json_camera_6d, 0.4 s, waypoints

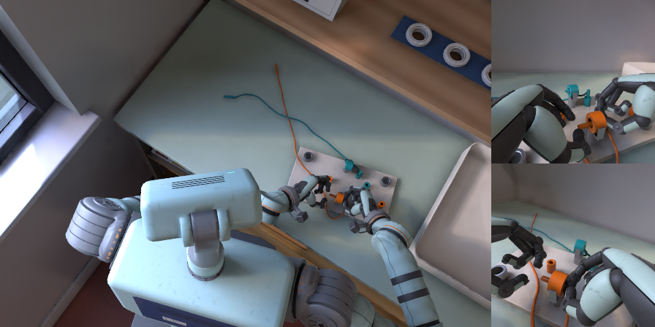R 260 97 1340, -58 6 81, 34 -89 30, 0, tips 14 34 90, 18 41 91, 5 37 54. L 216 85 1330, 73 39 56, -32 92 -23, 8, tips 15 -25 90, 15 -54 92, 5 -37 62. Base. Camera 1342, 1 -33 -95
{"right": {"position": [0.260, 0.097, 1.340], "rotation": [-0.742, -0.449, -0.497, 0.336, -0.892, 0.303], "gripper": 0.000, "thumb": [0.014, 0.034, 0.090], "index": [0.018, 0.041, 0.091], "middle": [0.005, 0.037, 0.054]}, "left": {"position": [0.216, 0.085, 1.330], "rotation": [0.605, 0.012, -0.796, -0.317, 0.921, -0.228], "gripper": 0.008, "thumb": [0.015, -0.025, 0.090], "index": [0.015, -0.054, 0.092], "middle": [0.005, -0.037, 0.062]}, "base": [0.000, 0.000, 0.000]}

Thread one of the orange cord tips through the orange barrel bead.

{"right": {"position": [0.260, 0.098, 1.340], "rotation": [-0.742, -0.449, -0.497, 0.336, -0.892, 0.303], "gripper": 0.000, "thumb": [0.015, 0.040, 0.087], "index": [0.017, 0.036, 0.088], "middle": [0.005, 0.038, 0.053]}, "left": {"position": [0.219, 0.084, 1.332], "rotation": [0.570, 0.017, -0.822, -0.347, 0.911, -0.222], "gripper": 0.008, "thumb": [0.014, -0.025, 0.090], "index": [0.015, -0.053, 0.092], "middle": [0.005, -0.037, 0.062]}, "base": [0.000, 0.000, 0.000]}
